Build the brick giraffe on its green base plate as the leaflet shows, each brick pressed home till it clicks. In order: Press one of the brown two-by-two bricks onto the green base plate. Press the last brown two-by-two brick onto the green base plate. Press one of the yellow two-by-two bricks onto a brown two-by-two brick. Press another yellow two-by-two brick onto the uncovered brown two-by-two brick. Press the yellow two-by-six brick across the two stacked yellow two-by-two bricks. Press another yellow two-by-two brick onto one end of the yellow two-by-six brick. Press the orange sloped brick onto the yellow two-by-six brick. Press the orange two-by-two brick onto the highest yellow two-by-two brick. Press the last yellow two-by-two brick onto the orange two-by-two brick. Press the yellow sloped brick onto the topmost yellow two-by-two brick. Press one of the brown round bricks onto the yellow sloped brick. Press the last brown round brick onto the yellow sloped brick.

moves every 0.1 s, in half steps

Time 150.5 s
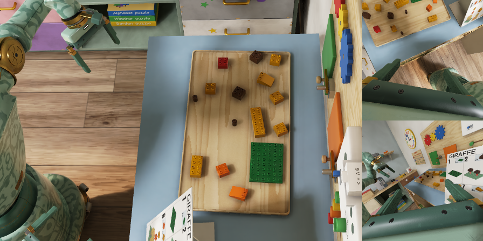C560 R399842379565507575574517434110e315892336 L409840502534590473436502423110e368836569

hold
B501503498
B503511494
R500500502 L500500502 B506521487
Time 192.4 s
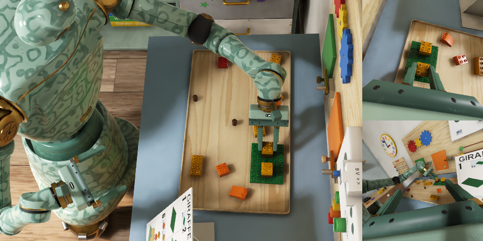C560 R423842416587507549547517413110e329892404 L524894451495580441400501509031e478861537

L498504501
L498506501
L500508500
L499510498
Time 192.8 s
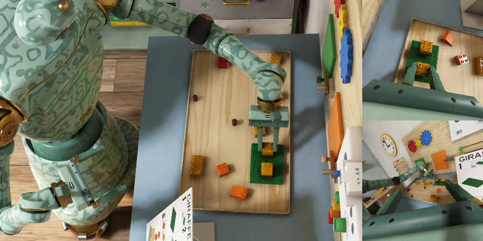C560 R423842416587507549547517413110e329892404 L524895451495580440400501509031e478862536

L499516498
L498520496
L498518496
hold
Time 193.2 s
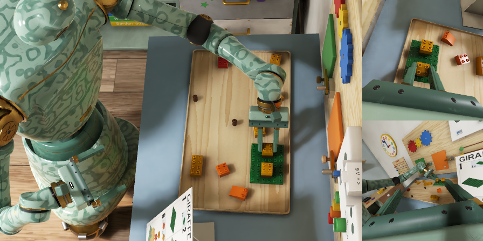C560 R422842416587507549547517413110e329892404 L524896451495580440400501509031e478862536

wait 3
L500508500
L499500503502500499517
hold
hold
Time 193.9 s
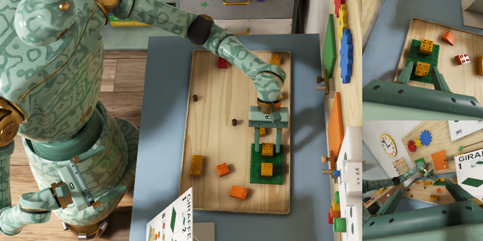C560 R423842415587507548547517413110e329892404 L524896451495580440400501509048e478862537

L500496500
hold
hold
L498498501
hold
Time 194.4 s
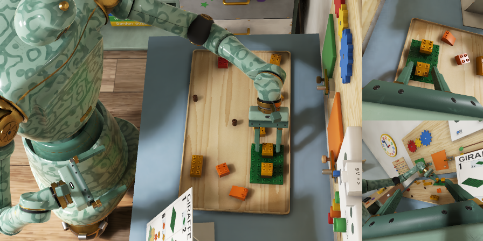C560 R423842416587507549547517413110e329892404 L524896451495580441400501509048e478862537

hold
L500480500
L499462507500500500504
L492460536498496501500e502504540
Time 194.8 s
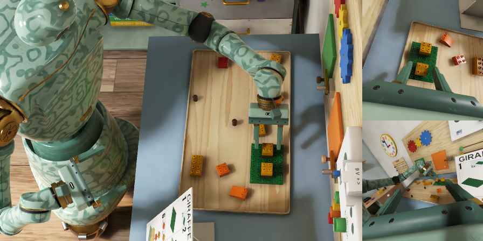C560 R423842416587507549547517413110e329892404 L524891452495580440400501509052e479860537

L484478570498492501503
L481500593496486502500
L482514599496482502503
L481522589496482502500
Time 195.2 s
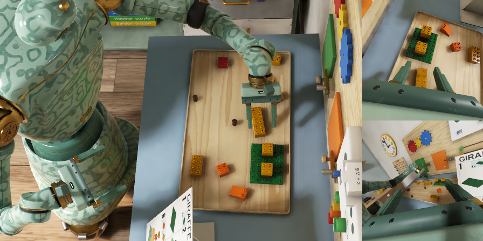C560 R423842416587507549547517413110e329892404 L520891470502579439400501498058e476866556

L483522573498486501500
L489516550498490501500
L494510531498494501500
L495506513
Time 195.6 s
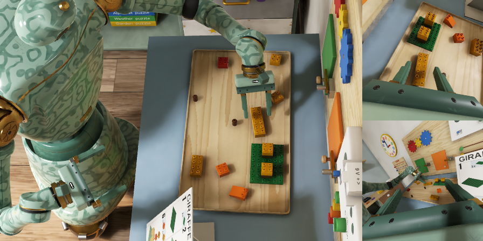C560 R423842416587507549547517413110e329892404 L518894479506578438400501492058e471869568

hold
hold
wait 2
L501508493500500500492
L503516486500498500488
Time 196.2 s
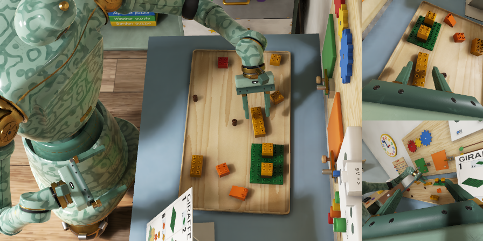C560 R423842416587507549547517413110e329892404 L518896478505578438400500492046e470869568

L501526487
L499532494
L499528498e490518491
L500518500
